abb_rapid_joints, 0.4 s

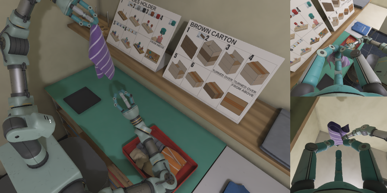R joints 63 21 -76 96 29 45 -58, 477 115 350, -1 77 63, -98 -13 14, 28, tips 0 -22 146, 19 11 147, -20 11 146. L joints 153 42 -98 58 -74 107 -109, 455 233 696, 51 -67 -54, -52 -74 43, 0, tips 0 5 148, 6 -3 148, -8 -6 148. Torso joints 294. Base. Camera 47 -437 1043, 53 46 -71, 70 -71 6
T_ROB_R: MoveAbsJ [63.3,21.2,-76.3,96.1,28.6,44.6,-57.8], vmax, fine, tool0;
T_ROB_R: g_MoveTo 28.5;
T_ROB_R: Set_thumb [0.0,-21.9,146.3];
T_ROB_R: Set_index [19.3,10.7,146.6];
T_ROB_R: Set_middle [-19.7,11.4,146.4];
T_ROB_L: MoveAbsJ [153.0,41.9,-98.2,58.4,-74.0,106.7,-109.1], vmax, fine, tool0;
T_ROB_L: g_MoveTo 0.0;
T_ROB_L: Set_thumb [0.0,4.8,147.7];
T_ROB_L: Set_index [6.2,-2.7,148.0];
T_ROB_L: Set_middle [-7.6,-6.4,148.4];
Set_torso [294.2];
Set_base [0.0,0.0,0.0];

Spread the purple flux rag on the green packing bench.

T_ROB_R: MoveAbsJ [60.6,11.4,-75.8,86.9,27.7,56.4,-53.9], vmax, fine, tool0;
T_ROB_R: g_MoveTo 27.1;
T_ROB_R: Set_thumb [0.0,-21.9,146.7];
T_ROB_R: Set_index [18.2,10.7,146.6];
T_ROB_R: Set_middle [-19.2,10.7,146.7];
T_ROB_L: MoveAbsJ [153.7,39.5,-98.9,53.5,-74.7,109.8,-112.1], vmax, fine, tool0;
T_ROB_L: g_MoveTo 42.8;
T_ROB_L: Set_thumb [0.0,-24.2,127.1];
T_ROB_L: Set_index [-27.9,16.1,116.2];
T_ROB_L: Set_middle [27.6,15.8,115.7];
